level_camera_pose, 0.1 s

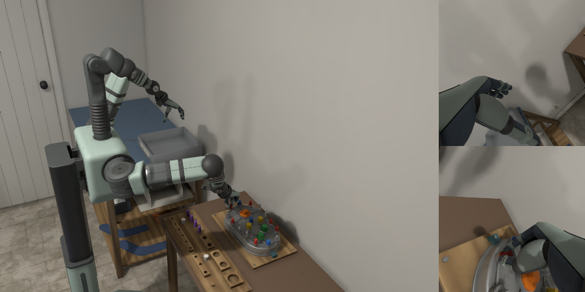R 81 1037 1363, 5 100 4, 68 -6 73, 2, tips 12 28 104, 14 47 106, 6 38 53, -9 36 48. L -211 762 1706, 0 100 0, -89 0 -46, 81, tips 13 10 103, 18 -89 104, 3 -89 105, -11 -90 102. Base. Camera 1108, 1 47 88, 100 -3 0
R520759591505600504568494573002t500500500i500500500m500500500r500500500 L447690676500600500411500454081t500500500i500500500m500500500r500500500 B500500500

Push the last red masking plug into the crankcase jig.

Rt500499500i500501500m500499502r500500501
